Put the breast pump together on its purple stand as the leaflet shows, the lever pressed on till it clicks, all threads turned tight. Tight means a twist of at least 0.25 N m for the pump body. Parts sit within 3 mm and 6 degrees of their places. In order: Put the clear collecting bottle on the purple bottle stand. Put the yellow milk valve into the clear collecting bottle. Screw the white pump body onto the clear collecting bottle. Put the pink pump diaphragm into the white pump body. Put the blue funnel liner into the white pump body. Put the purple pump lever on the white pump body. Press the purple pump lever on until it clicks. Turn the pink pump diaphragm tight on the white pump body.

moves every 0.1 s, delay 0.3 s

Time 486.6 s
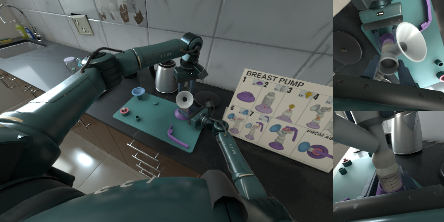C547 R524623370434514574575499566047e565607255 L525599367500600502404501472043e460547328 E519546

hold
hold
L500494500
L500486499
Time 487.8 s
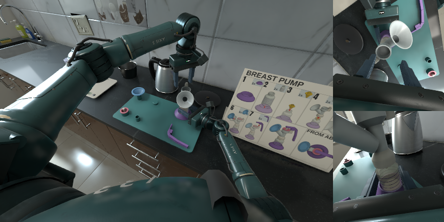C547 R524622370433514573574500567047e565607255 L519584367502600506409504458059e452541329 E519546

L451500495505462492500
L451500495504463492497
L451500495504463491500
L451500495504463489496
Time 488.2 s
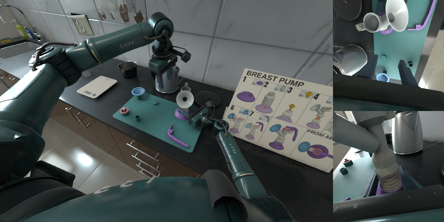C547 R524622370433514573574500567047e566607255 L500584365505599516444516419050e429544326 E519546

L451500495505463488500
L451500495504464487497
L454503496504464487500
L457508497504464486497
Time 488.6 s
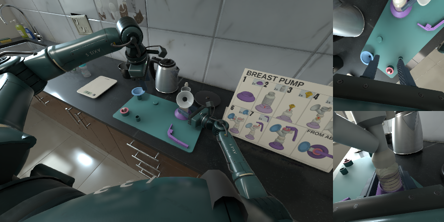C547 R524622370433514573574500567047e566607255 L477583362507596528503528404043e404546314 E519546

L463517497504465485500
L468525498504466484496
L475534499503466482500
L480539499503467481500
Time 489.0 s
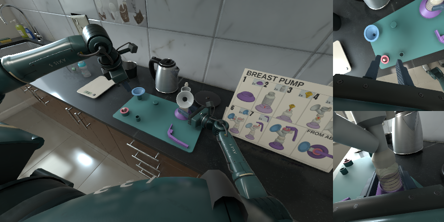C547 R524622370433514573574500567047e566607255 L460585361508593537549528418037e392546303 E519546

L484540499504469483500
L487536500503473485497
L491526500502481489500
L493516500501488493500
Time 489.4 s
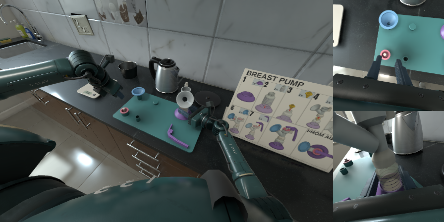C547 R524622370433514573574500567047e566607255 L448600360510588547590512459033e382546288 E519546

L497507500501494497500
L499502500
hold
hold
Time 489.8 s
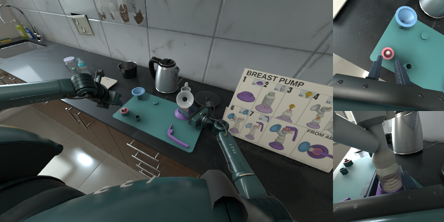C547 R524622370434514573574500567047e566607255 L445609360509585552598501481030e381546287 E519546

L500504502
L501509505
L503517510
L504522513500501500500
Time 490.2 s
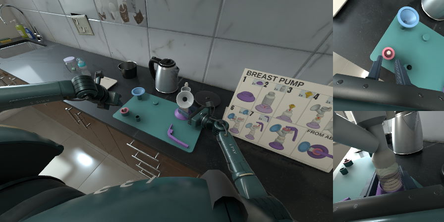C547 R524622370434514573574500567047e566607255 L444610360509585553599500483030e381546287 E519546

L504522513
L503519511
L502516510
L502515510
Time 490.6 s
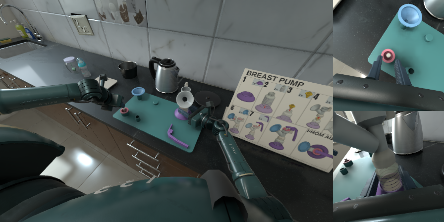C547 R524622370434514573574500567047e565607255 L445616364509585552599500483030e383549290 E519546

L501513508
L501509506
L500504503
hold
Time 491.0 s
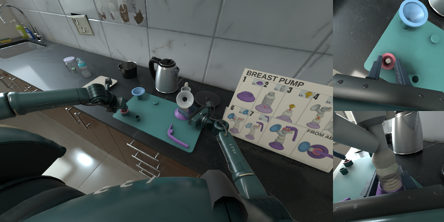C547 R524622370434514573574500567047e566607255 L446624369509585552598500482030e387554294 E519546

hold
L500500500500500500496
hold
L500500500500500500496
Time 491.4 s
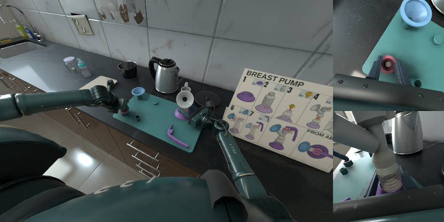C547 R524622370434514573574500567047e566607255 L446626370509585553598500482030e387555295 E519546

L501500500500500500496
hold
L500500500500500500496
hold
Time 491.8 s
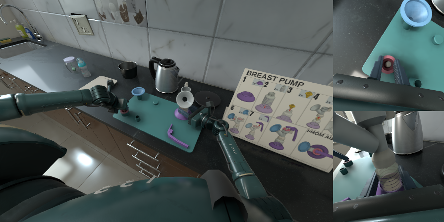C547 R524622370434514573574500567047e566607255 L447626370509585553598500482022e387555295 E519546

L500500500500500500496
L500500500
L500500500500500500496
hold
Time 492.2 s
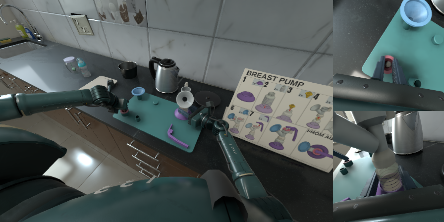C547 R524622370434514573574500567047e566607255 L447626370509585553598500482014e387555295 E519546

L500500500500500500497
hold
L500500500500500500497
L500500500500500500497
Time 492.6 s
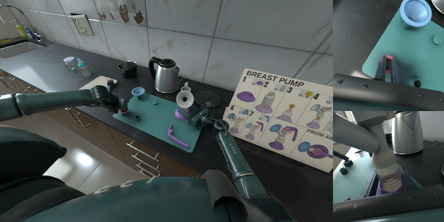C547 R524622370434514573574500567047e566607255 L447626370509585553598500482012e387555295 E519546

L500500500500500500497
hold
hold
L500495500
L501488499e498493499
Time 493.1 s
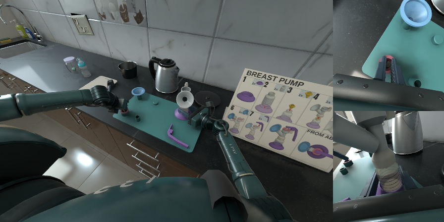C547 R524622370434514573574500567047e566607255 L447626370509585553598500482012e387555295 E519546

L504479499e498490500
L510475498
L524474497500501500500
L538474496500502500500
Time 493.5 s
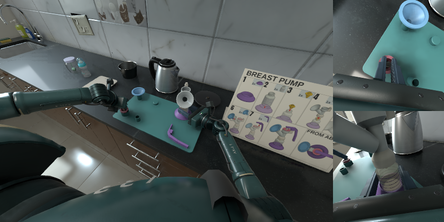C547 R524623370434514573574500567047e566607255 L447623369509585553598500482012e387554295 E519546

L546474495499502500500
L546473495499502500500
L546473495500502500500
L547474495500502500500
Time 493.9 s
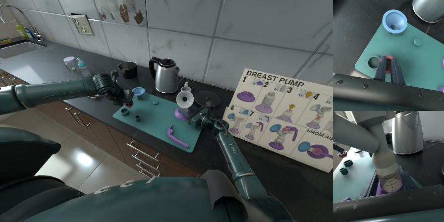C547 R524622370434514573574500567047e566607255 L458612368510585552598500481012e389553298 E519546

L547474494500502499500
L547474495500502499500
L546474495500502500500e537496526
L547474495500502500500e539493525
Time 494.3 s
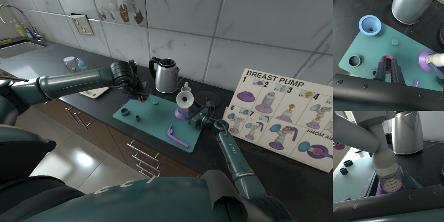C547 R524622370434514573574500567047e566607255 L478601366511585552598500478012e400555309 E519546

L546474495500502500500
L546474494500502500500
L542475495500502500500
L537479495500502500500
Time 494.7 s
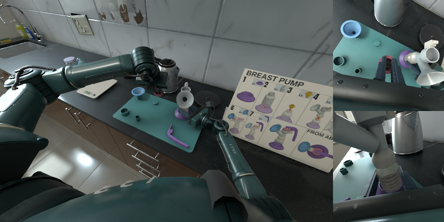C547 R524622370434514573574500567047e565607255 L500589364513585551597500475012e419554322 E519546

L526486497
L516491498
L507495500
hold
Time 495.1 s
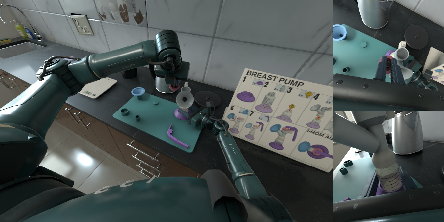C547 R524622370434514573574500567047e565607255 L515580362514585551596500473012e434550327 E519546

L500500500
hold
L501501500
L505503504
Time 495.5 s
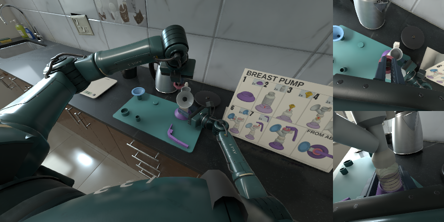C547 R524622370434514573574500567047e566607255 L517579362514585551596500473012e436550327 E519546

L510505509
L518508515501500499500
L523511518
L518514515
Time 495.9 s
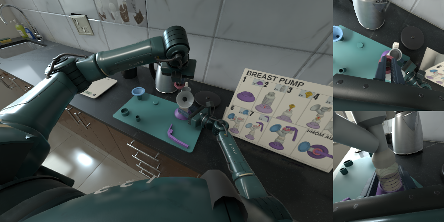C547 R524622370434514573574500567047e566607255 L518580363514585551596500473012e437550328 E519546

L510514509
L504514504
L501514501
L500514500
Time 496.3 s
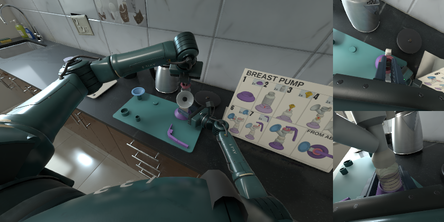C547 R524622370434514573574500567047e565607255 L526585369515584552596500473012e444552328 E519546

L500511500
L500506500
hold
hold
